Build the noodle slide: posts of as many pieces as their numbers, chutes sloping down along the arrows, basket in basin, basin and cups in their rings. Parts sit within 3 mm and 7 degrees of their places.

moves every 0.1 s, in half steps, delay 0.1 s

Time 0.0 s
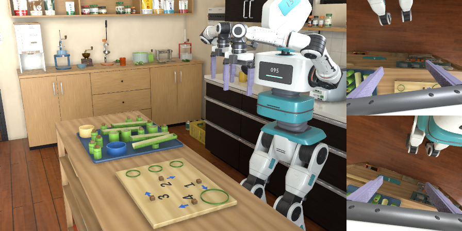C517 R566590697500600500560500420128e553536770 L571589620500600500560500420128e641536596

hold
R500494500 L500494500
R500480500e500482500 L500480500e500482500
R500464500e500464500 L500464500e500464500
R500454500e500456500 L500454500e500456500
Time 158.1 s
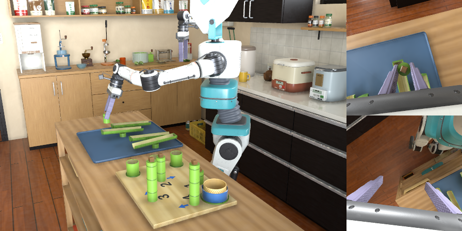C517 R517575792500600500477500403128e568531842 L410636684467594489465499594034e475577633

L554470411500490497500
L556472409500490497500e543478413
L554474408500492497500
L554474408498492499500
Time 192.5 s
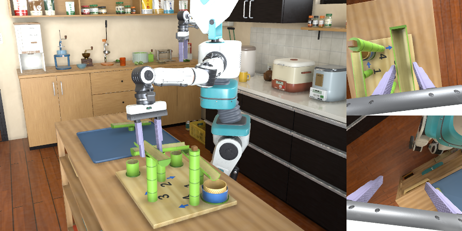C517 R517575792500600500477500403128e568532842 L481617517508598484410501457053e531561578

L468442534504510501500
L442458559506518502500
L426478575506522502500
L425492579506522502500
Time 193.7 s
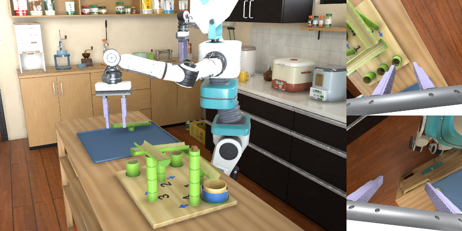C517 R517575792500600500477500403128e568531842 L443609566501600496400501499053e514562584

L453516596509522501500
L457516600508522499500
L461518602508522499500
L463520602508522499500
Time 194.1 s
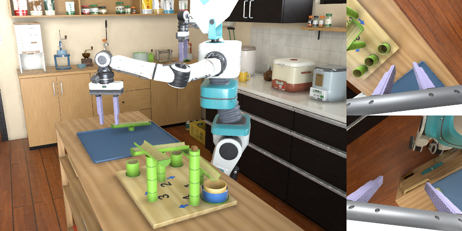C517 R517575792500600500477500403128e568531842 L432613590502600503402501518053e504564590

L468520603508522499500
L474520604508522499500
L478522605508522499500
L481522605508522499500
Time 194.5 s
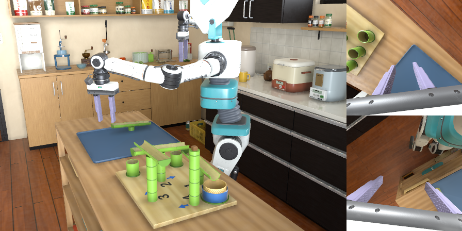C517 R517575792500600500477500403128e568531842 L426617611504600508405501532053e497566595

L486524605507522497500
L490524606507520497500
L494524607507520497500
L499524608507522497500
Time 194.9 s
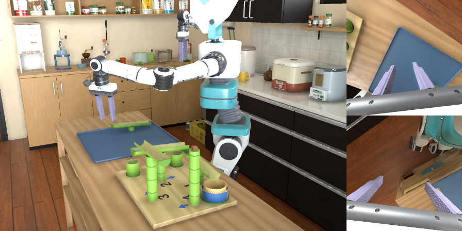C517 R517575792500600500477500403128e568531842 L423622634507599512412501547053e490569603

L503526606508522496500
L506526605508522496500
L510526606508522496500
L516526605505522496500
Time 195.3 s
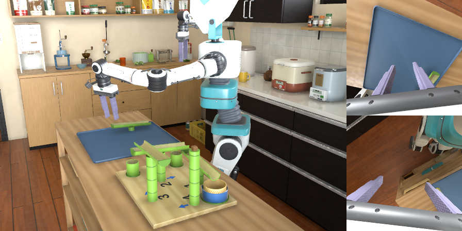C517 R517575792500600500477500403128e568531842 L424628658513598515421500562053e483573613

L517528603505522496500
L519528603506520495500
L523528601506520495500
L526530600506522495500
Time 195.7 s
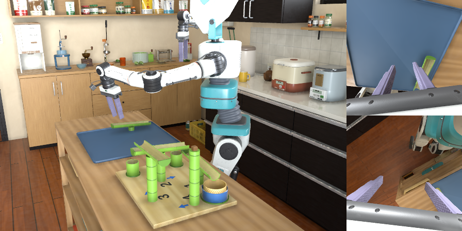C517 R517575792500600500477500403128e568531842 L429635684520597517434501575053e476577629

L529532600506522495500
L530534598505522494500
L534536593504520495500
L534540586504520495500
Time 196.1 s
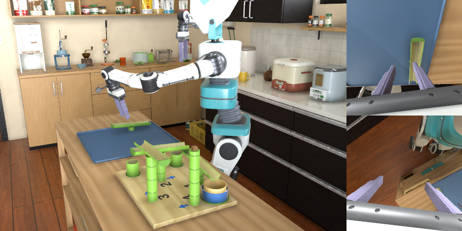C517 R517575792500600500477500403128e568531842 L435642703527595516446501584053e473580641

L526540566504516495500
L517536544504510498500
L508522520
hold
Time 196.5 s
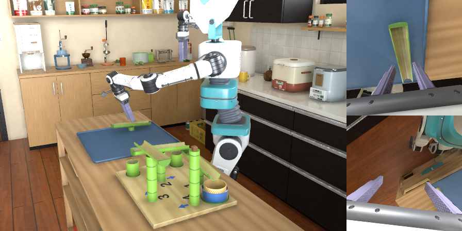C517 R517575792500600500477500403128e568531842 L440650716531594515455500590053e473584654

L500500500500500500500
hold
hold
L500520500
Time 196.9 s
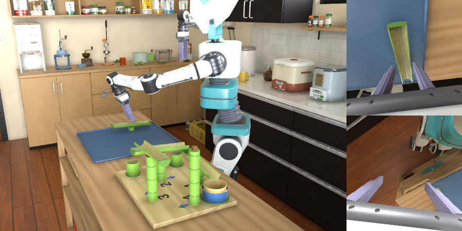C517 R517575792500600500477500403128e568531842 L440650716531594515455500590053e473584654

L500540500
L500540500
L498526499500500500482
L498514499
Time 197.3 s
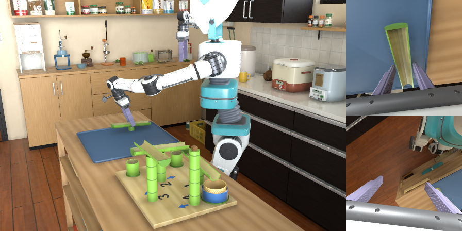C517 R517575792500600500477500403128e568531842 L440657716531594515455500590053e474587655

L499506502
hold
hold
hold
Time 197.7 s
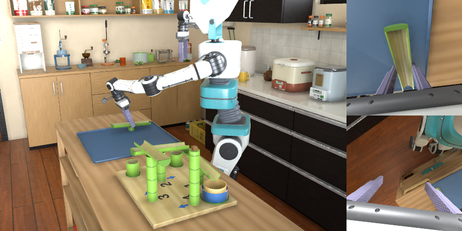C517 R517575792500600500477500403128e568531842 L440658716531594515456500590043e474588656

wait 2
L501470498
L501438496500498500500
L504422484500488500500
L513424468500476500500
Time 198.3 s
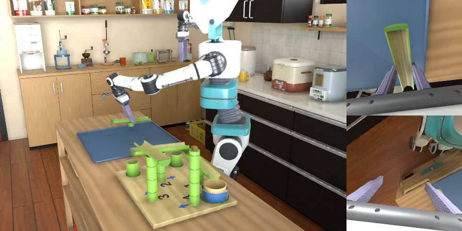C517 R517575792500600500477500403128e568531842 L440650716530594516454500589043e474585654

L520436448501470498500
L525448434501466498500
L530458428500464497500
L529462425500464497500
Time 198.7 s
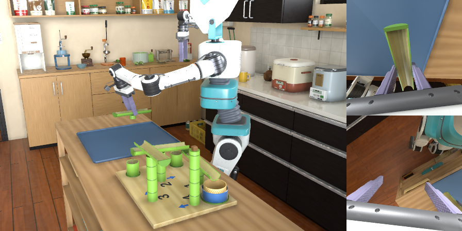C517 R517575792500600500477500403128e568531842 L445635701524594524431499573043e477582628

L529466422500464497500
L530468421500464497500
L530470421501464498500
L530470421501464498500
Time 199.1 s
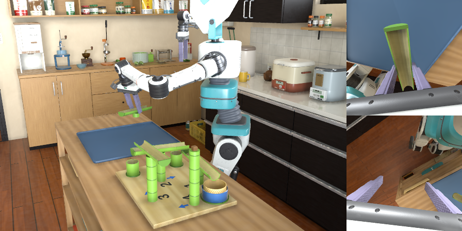C517 R517575792500600500477500403128e568531842 L452628684516594530414499550043e488579607

L529472419500464497500
L529474419500464497500
L530474418498464499500
L530476418500466500500
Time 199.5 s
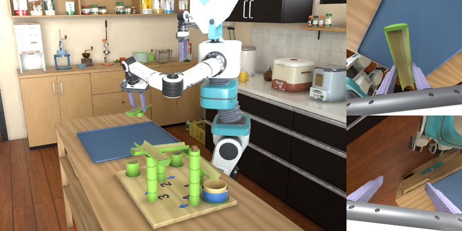C517 R517575792500600500477500403128e568531842 L458623668509594533404500528043e500575594

L530476418501466498500
L530476418500464497500
L530476418498464499500
L530476418500464500500
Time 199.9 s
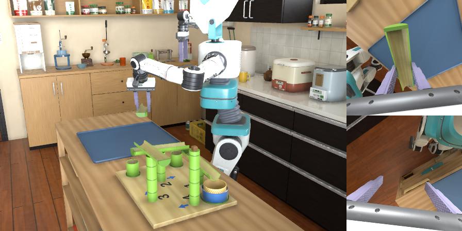C517 R517575792500600500477500403128e568531842 L464617650500594534400500500043e520565581

L530476418500464500500
L529478415500464500500e596462490
L529480415500466500500e593468498
L529480415498464499500
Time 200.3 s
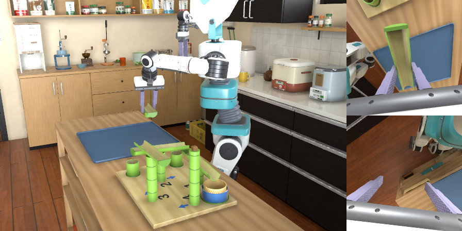C517 R517575792500600500477500403128e568531842 L472612629489594533405499469043e548553577

L530480413498464499500
L530480413500464500500
L530482413500464500500
L529482415498464499500e562490517
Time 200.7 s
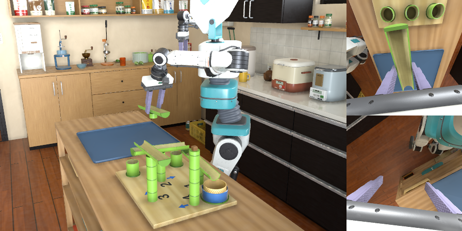C517 R517575792500600500477500403128e568531842 L478608612481594529415500447043e562548579

L530482413498464499500
L530482413500464500500
L532482415500464500500
L532482415498464499500
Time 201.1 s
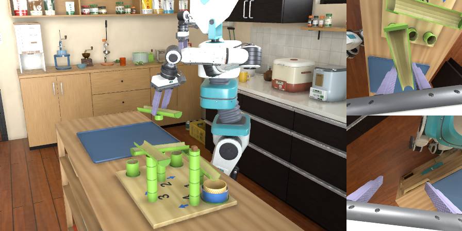C517 R517575792500600500477500403128e568531842 L485604593474594523433500425043e576545583

L532484412500464497500e528492515
L532486412498464499500e525496513
L532486412500464500500e521494512
L532484412500464500500e516490512
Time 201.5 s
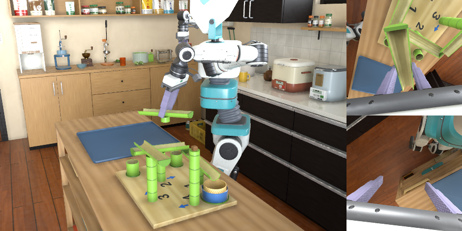C517 R517575792500600500477500403128e568531842 L492600574469594515456500410043e583543587

L532486412498464499500e511494508
L533488410498464499500e507490507
L533488413500464500500e504492505
L533488413498464499500
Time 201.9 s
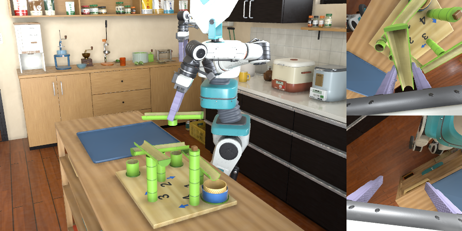C517 R517575792500600500477500403128e568531842 L499597554466594507483501401043e586541589

L534490411498464499500
L534492411497464500500
L533494410497464500500
L533496410498464499500
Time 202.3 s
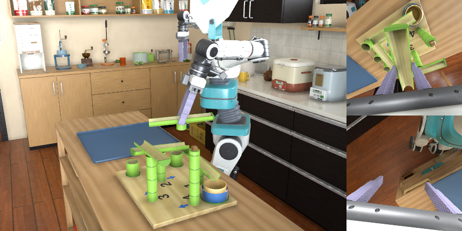C517 R517575792500600500477500403128e568531842 L507595534466594497511500401043e584539589

L534500411500462500500e477502488
L534506416500464500500e475512484
L528516431498472499500
L518522451497482500500
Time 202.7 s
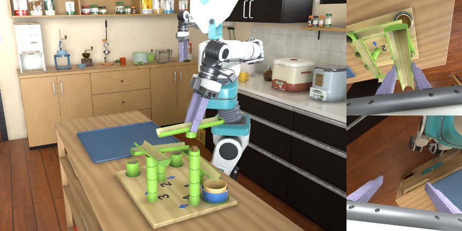C517 R517575792500600500477500403128e568531842 L515596515468594488537501407043e578540586

L509516477497490500500
hold
L500500500
hold
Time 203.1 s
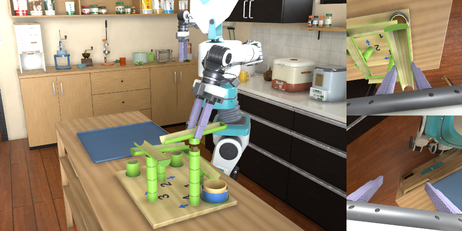C517 R517575792500600500477500403128e568531842 L516599511469594485543500410043e577542585

hold
L502508501
L502516501
L500518500
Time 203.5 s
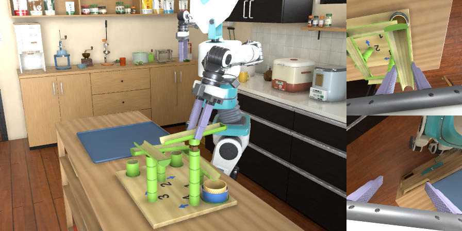C517 R517575792500600500477500403128e568531842 L516600511469594485543500410043e577542585

L500518500
L500520500
L500520500
L499514502
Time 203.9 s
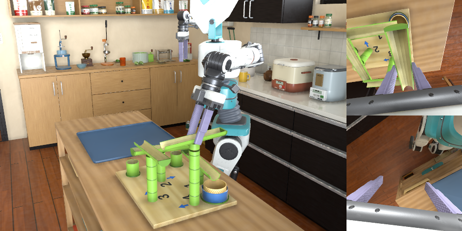C517 R517575792500600500477500403128e568531842 L516604511469594485543500410043e578543584

hold
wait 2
L500500500500500500510
hold
hold
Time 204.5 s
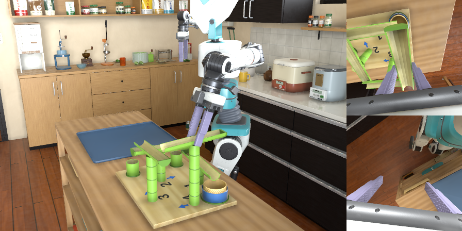C517 R517575792500600500477500403128e568531842 L516605511469594485543500410043e578544585

hold
hold
hold
hold
Le496492499
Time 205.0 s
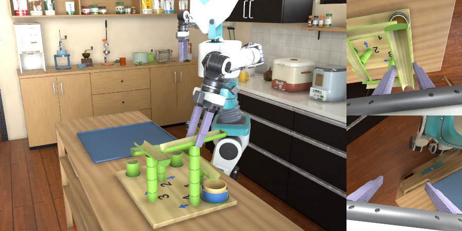C517 R517575792500600500477500403128e568531842 L516605511469594485543500410053e578544585

Le489468505
Le483452507
Le477450508
Le474454508
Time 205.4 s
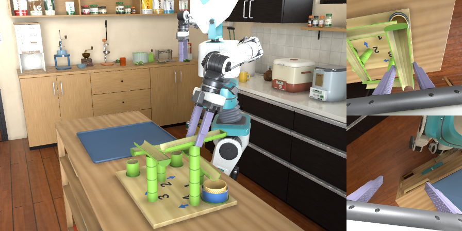C517 R517575792500600500477500403128e568531842 L516605511469594485543500410053e576538586

Le471456509
Le467460508
Le464462509
L500498500e464466509
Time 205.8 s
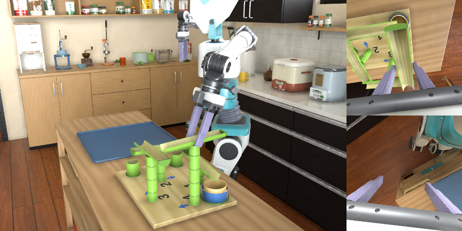C517 R517575792500600500477500403128e568531842 L516606511469594485543500410053e567526588

Le463470507
Le461476506
Le458478507
Le456480506
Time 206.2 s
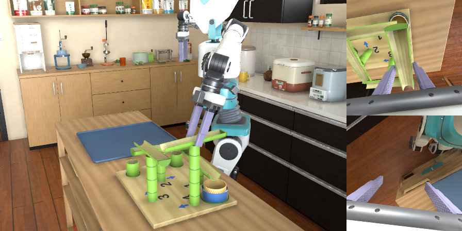C517 R517575792500600500477500403128e568532842 L516605511469594485543500410053e559520590

Le456484506
Le456488506
Le455490504
Le453492503
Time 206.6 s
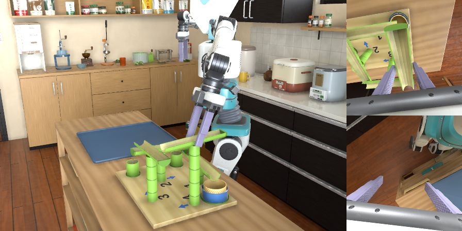C517 R517575792500600500477500403128e568532842 L516605511469594485543500410053e551518591

Le453496503
Le452500505
Le450504504
Le452508502
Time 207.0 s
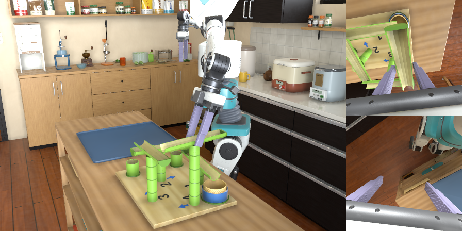C517 R517575792500600500477500403128e568531842 L516605511469594485543500410053e538517592

Le452512502
Le452516502
Le453518500
Le453522500
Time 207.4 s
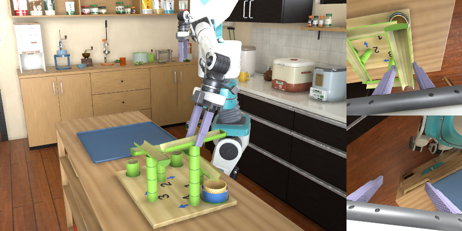C517 R517575792500600500477500403128e568531842 L516605511469594485543500410053e527520592

Le454528499
L500496500e461526499
L498472499e480510503
L498450506e493486513
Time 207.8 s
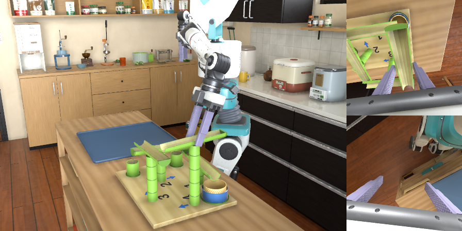C517 R517575792500600500477500403128e568531842 L516604511469594485543500410053e520524592

L496448536e484462535
L493456564
L489466581
L488474588
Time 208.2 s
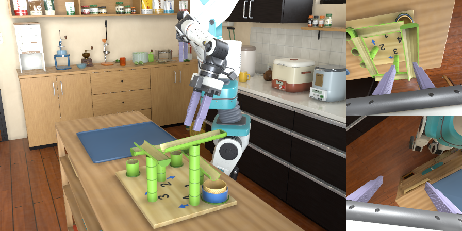C517 R517575792500600500477500403128e568531841 L515594520469594484543499410053e516517600

L490482589e452470569
L490488582e434500561
L490498565e426532541
L494504545e433550521
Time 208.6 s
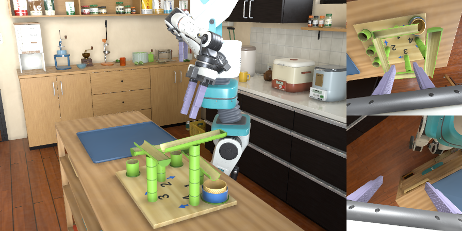C517 R517575792500600500477500403128e568531842 L513590539469594484543499410053e505511615

L498502523e461536506
hold
hold
hold
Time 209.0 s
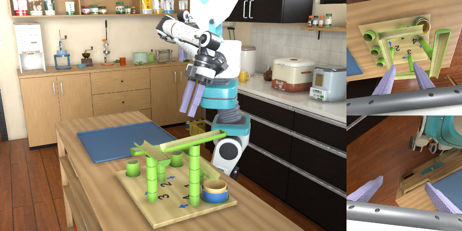C517 R517575792500600500477500403128e568531842 L512590543469594485543499410053e496518618

hold
hold
hold
hold
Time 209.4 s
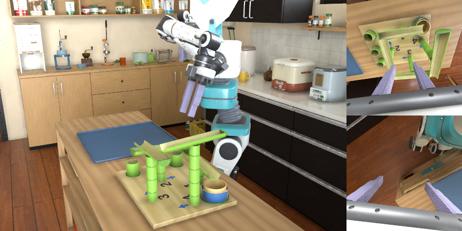C517 R517575792500600500477500403128e568531842 L512590543469594485543500410053e496518618

hold
hold
hold
hold
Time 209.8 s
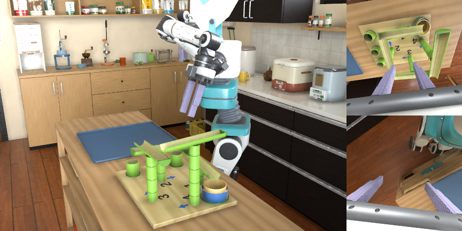C517 R517575792500600500477500403128e568531842 L512590543469594485543500410053e496518618

done
